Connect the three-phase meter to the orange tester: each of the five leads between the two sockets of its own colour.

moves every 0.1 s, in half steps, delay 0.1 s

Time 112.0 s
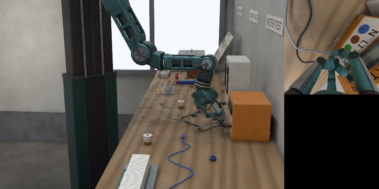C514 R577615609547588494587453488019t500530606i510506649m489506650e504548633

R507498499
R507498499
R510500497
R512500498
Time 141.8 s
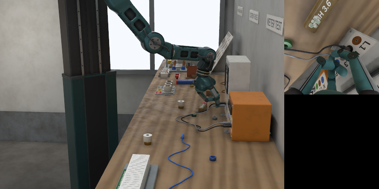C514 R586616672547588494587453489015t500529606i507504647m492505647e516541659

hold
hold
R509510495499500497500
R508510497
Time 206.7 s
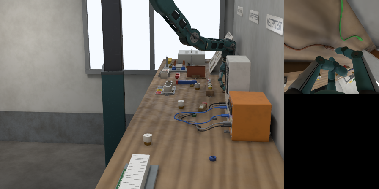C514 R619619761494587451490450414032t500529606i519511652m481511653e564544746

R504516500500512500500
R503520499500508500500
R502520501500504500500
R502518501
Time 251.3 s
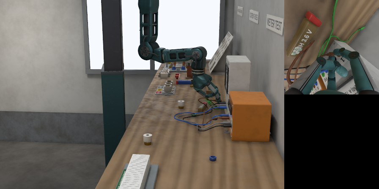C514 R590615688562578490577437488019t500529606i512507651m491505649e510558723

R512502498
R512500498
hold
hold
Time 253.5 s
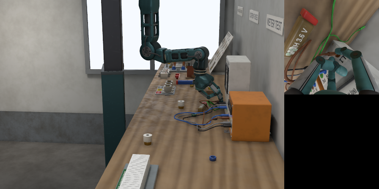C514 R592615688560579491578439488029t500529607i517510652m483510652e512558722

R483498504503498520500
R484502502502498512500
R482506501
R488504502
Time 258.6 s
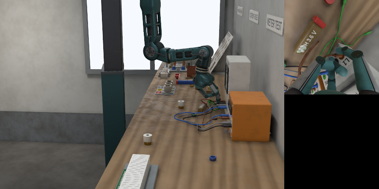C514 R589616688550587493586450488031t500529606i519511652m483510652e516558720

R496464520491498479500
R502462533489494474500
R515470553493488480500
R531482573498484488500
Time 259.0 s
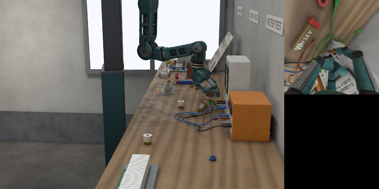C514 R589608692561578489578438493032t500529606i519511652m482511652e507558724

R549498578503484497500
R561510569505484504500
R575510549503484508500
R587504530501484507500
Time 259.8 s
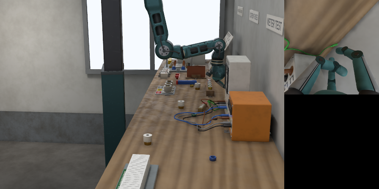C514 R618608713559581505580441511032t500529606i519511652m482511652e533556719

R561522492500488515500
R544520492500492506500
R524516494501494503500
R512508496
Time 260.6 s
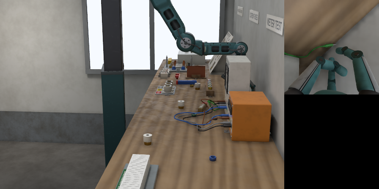C514 R634615711549587511585450519032t500529606i519511652m482511652e555547716

hold
R500512500
R500524500
R503532499498498499500
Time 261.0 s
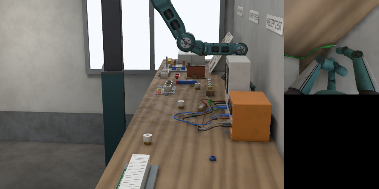C514 R633616711549587511585450519032t500529606i519511652m482511652e555547716

R503534499
R502534501
R502530501
R500520500
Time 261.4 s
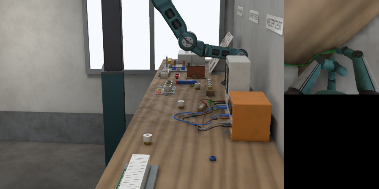C514 R634624711549587511584450520032t500529606i519511652m482511652e557546716

R498512499
R500506500
R500502500
hold
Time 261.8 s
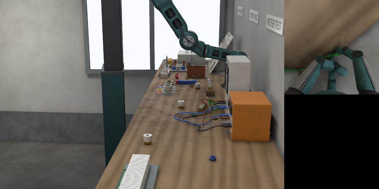C514 R634626711549587511584450520032t500529606i519511652m482511652e559545716

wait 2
Ri486492497m515491495
Ri480488488m520488488
Ri480489487m520489487
Ri481489486m519489486
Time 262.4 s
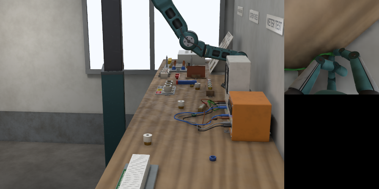C514 R634626711549587511584450520019t500529606i512507650m491505649e559545716

Rm519489485
hold
hold
Ri481489486
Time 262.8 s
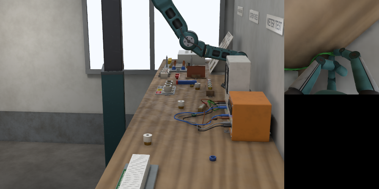C514 R634626711549587511584450520019t500529606i512507650m491505648e559545716

Rt500500499
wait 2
R494490500
R487482506500498500500
R477476525500492500500
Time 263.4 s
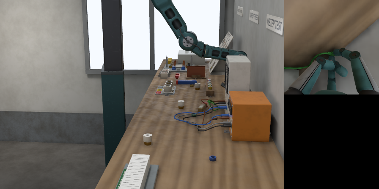C514 R633625711549587511584450520019t500529605i512507650m491505648e558546716

R472472549500484500500
R468478563500478500500
R468488565500474500500
R464498557500470500500
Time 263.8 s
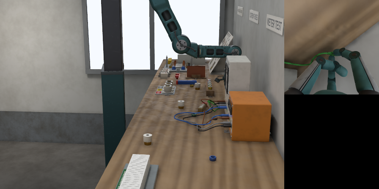C514 R627620722547587517581450531019t500529606i512507650m491505648e550550719

R459500548500470500500
R458500541502470501500
R455502538502470501500
R453506537500470500500
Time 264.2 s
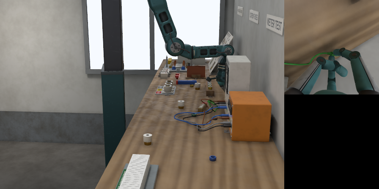C514 R618620733542587528572450548019t500529605i512507650m491505648e542554722

R451512536500472500500
R457518528500476500500
R464522520500482500500
R476520512500488500500
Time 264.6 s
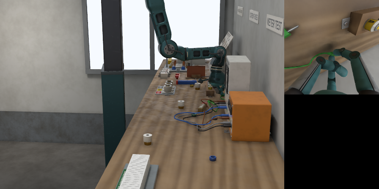C514 R608623740535587535561450562019t500529605i512507650m491505648e534556723

R484516507
R492510503502498501500
R495506502
R498504499500500500500
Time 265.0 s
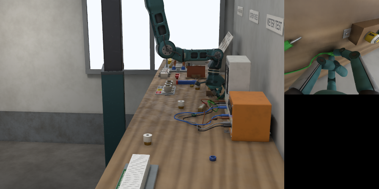C514 R604626741534587537559450564019t500529606i512507650m491505648e531557723

hold
hold
hold
Rt500500501i510506498m490506498
hold
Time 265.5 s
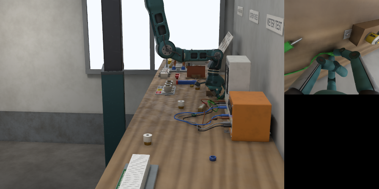C514 R604626741534587537559450564020t500529605i512507649m491505648e531557723

Ri510506498m490506498
Ri507504502m490506502
Ri500500504m497502505
Rt500500499i497498504m502499504
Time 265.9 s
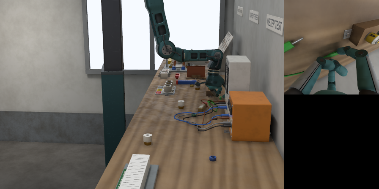C514 R604626741534587537559450564037t500529606i523513648m479512647e531557723

Ri496498503m503498504
hold
hold
hold
R493480495t500500501
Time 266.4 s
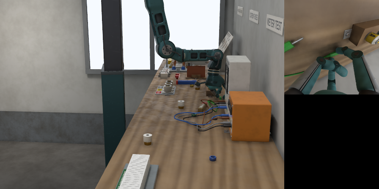C514 R604626741534587537559450564033t500529605i519511652m481511652e531557723

R488460487500498500500
R478454474500486500500
R470456462500474500500
R465466454500468500500
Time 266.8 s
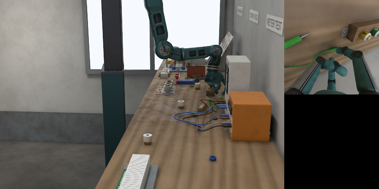C514 R602619738532587538556450566032t500529606i519511652m481511652e527557722

R464476449500468500500
R467478448500468500500
R469478449500468500500
R467482448500468500500
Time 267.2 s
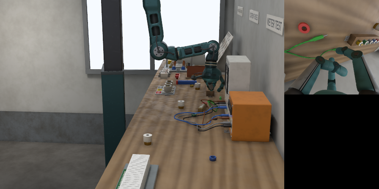C514 R594613728522586545538450578032t500530606i519511652m481511652e522558720

R470490451498468499500
R480510470498472499500
R491526494499478502500
R500524504499486502500
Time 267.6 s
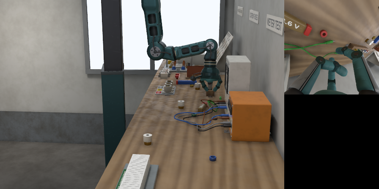C514 R587611718512586549519450584032t500529606i519511652m481511652e520558720

R504514506
R501506503500498500500
hold
hold
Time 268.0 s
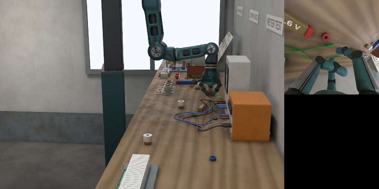C514 R587615719508587549514450586032t500529606i519511652m481511652e521558720

hold
hold
R501502503496496500500
R501506503492494499500
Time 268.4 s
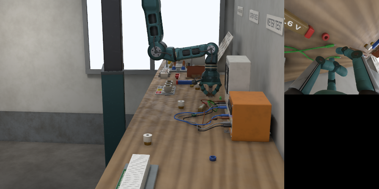C514 R587615719507587549513450586032t500529606i519511652m481511652e521558719

R501508503492492499500
R499510504491490501500
R500510504488488502500
R501510503488490502500
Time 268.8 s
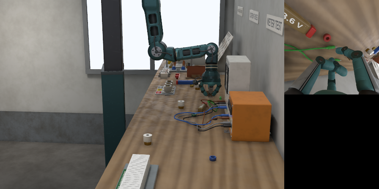C514 R587617719504590543507456590032t500529606i519511652m481511652e521558720

R501510503489490500500
R500510504489490500500
R499512504489490500500
R500512504489490500500
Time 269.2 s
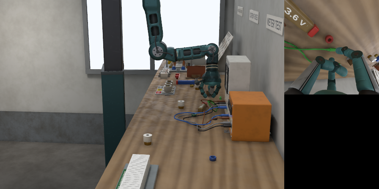C514 R587619720500593536500464593032t500530606i519511652m481511652e521558720

R499516502491492501500
R499520502
R499520502498498499500
R500514500
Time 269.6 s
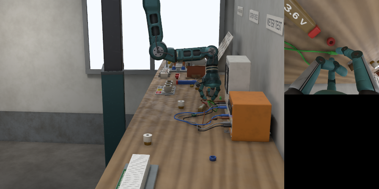C514 R587623720499595531496469595032t500529606i519511652m481511652e521558721

R500508500
hold
hold
hold
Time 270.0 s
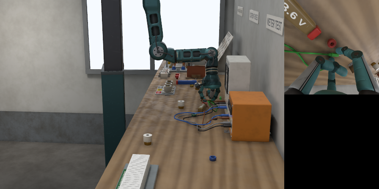C514 R587625720499595530495470595032t500529606i519511652m481511652e521558721

hold
hold
Ri486492497m515491496
Ri480488488m520488488
Ri480488487m520489487
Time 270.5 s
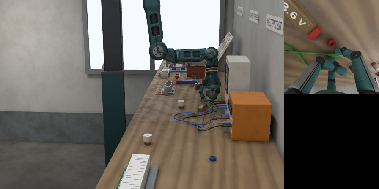C514 R587625720499595530495470595022t500529606i513507651m488507651e521558721

Ri481489486m519489486
Ri481489486m519489486
hold
hold
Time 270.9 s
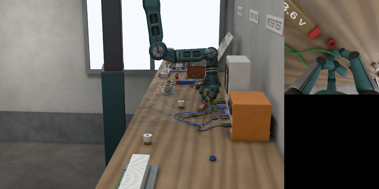C514 R587625720499595530495470595019t500529606i511506650m490506649e521558721

Rt500500499
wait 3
R501488498504500500500
R500478496508502501500
R497466492514506501500
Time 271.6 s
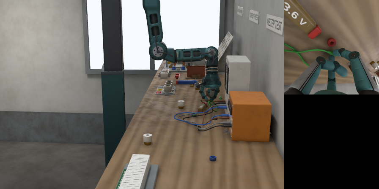C514 R587623720499595532495468594019t500529605i511506650m490506649e521558721

R497460490520510499500
R496464490520512499500
R495472491514512501500
R497486497508508501500
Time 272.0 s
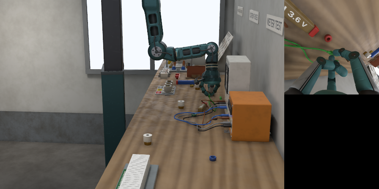C514 R586615719502590544502455590019t500529606i511506650m490506649e521558720

hold
R500500500
hold
R500502500
R500510500502504501500
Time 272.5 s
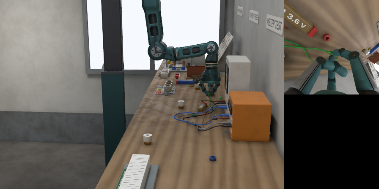C514 R586614718503589546505454588019t500529605i511506650m490506649e521558720

R498522499504508500500
R498530499504508500500
R498534499504508500500
R500532500503506499500
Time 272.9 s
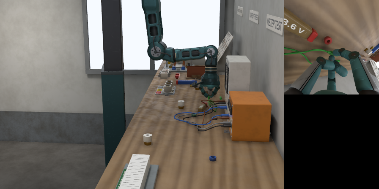C514 R586619718505587549509451587019t500529606i511506650m490506649e520558720

R500530500
R500522500
R501514498
hold
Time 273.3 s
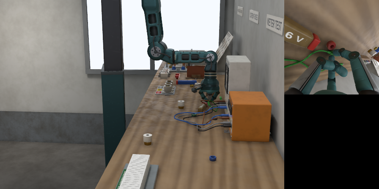C514 R586625718506587549511450586019t500529605i511506650m490506649e520558720

hold
hold
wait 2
Rt500500501i498499497m502499496
Rt500500499i510506498m490506498
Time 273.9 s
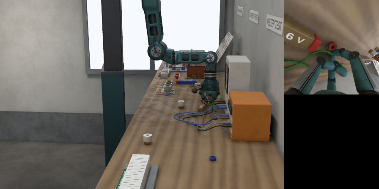C514 R586625718506587549511450586019t500529606i511506650m490506649e521558719

hold
Ri512507502m487508502
Rt500500501i502501503m495503504
Ri498499504m501499504
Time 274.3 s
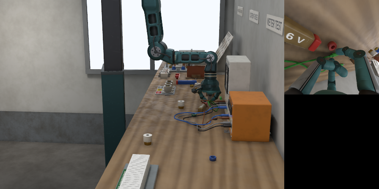C514 R586625718506587549511450586033t500529605i520512648m481511647e521558719

Ri496498503
Rt500500501m503498503
hold
hold
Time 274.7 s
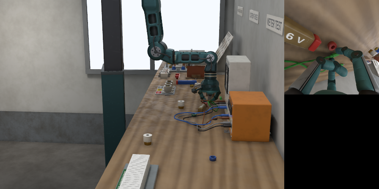C514 R586625718506587549511450586032t500529606i519511652m482511651e521558719

hold
R502502505497494501500
R503504508496488500500
R502504505496488500500
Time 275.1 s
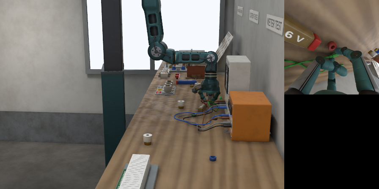C514 R586626719504587548508451587030t500530606i518510652m483510653e521558719

R501502503496492500500
R502500501498496499500
hold
hold
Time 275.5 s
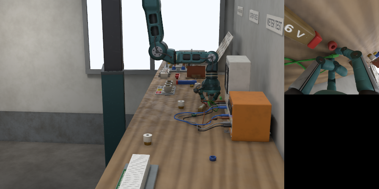C514 R587626719502588547503453588030t500529607i518510652m483510653e522558720

hold
Ri485491495m516491494
Ri480488488m520488488
Ri480489487m520489487
Ri481489486m519489486
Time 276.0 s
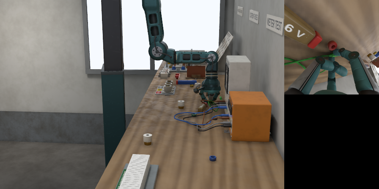C514 R587626719502588547503453588020t500529607i511507650m489506650e522558720

Ri481489486m519489486
hold
hold
Rt500500499
hold
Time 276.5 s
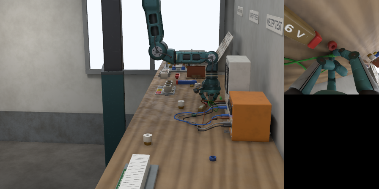C514 R587626719502588547504453588020t500529606i511506649m489506650e522558720

hold
R500488500
R498474499502502501500
R495458491504510500500
R491448484504520500500
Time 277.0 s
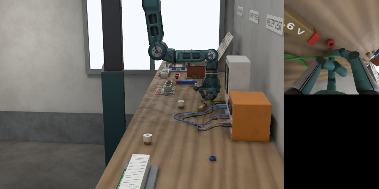C514 R586622719503588548505452588020t500529606i511506649m489506650e521558720

R490458483504528500500
R488472482503532499500
R487480480500532500500
R487484478500534500500
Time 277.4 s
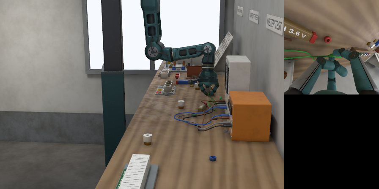C514 R584614715514587548523450584020t500529606i511506649m489506650e517558720

R487486478502534501500
R487488478502534501500
R486490477500534500500
R486492475500534500500
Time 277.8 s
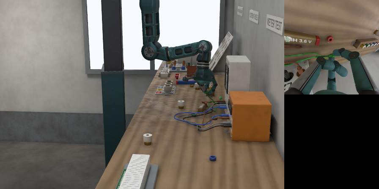C514 R582611710526586543544450574020t500529606i511506649m489506650e514558721

R486492475499534502500
R484494476499532502500
R486494475500532500500
R484494474500534500500
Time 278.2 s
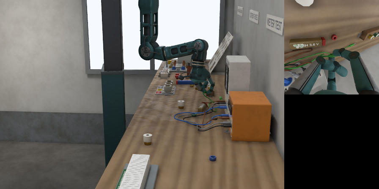C514 R579609704536587535561450561020t500529606i511506649m489506650e510558723

R485494473500534500500
R485494473500534500500
R484496470500534500500
R484496470500534500500
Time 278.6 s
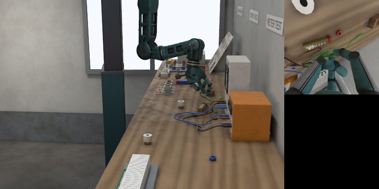C514 R576608699543587526574450545020t500529606i511506649m489506650e508558724

R485496468500534500500
R486496464499534502500
R487498458499534502500
R486498454498534499500
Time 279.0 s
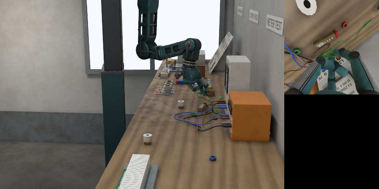C514 R573607690548587512584450522020t500529606i511506649m489506650e507558726

R487498452500534500500
R487498447500534500500
R486498438500534500500
R485498429500532500500
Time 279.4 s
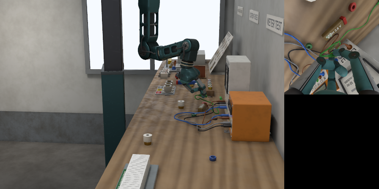C514 R570607678550586500586450500020t500529606i511506649m489506650e510558725

R486498417499526502500
R487500409499520502500
R490500418498514499500
R493500437498508499500
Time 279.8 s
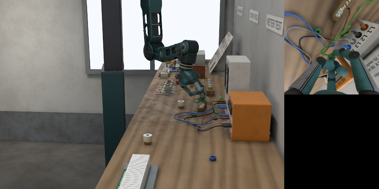C514 R567607660549587491585450484020t500529606i511507650m489506650e516558718

R496498462
R497498480499502502500
hold
R501500498
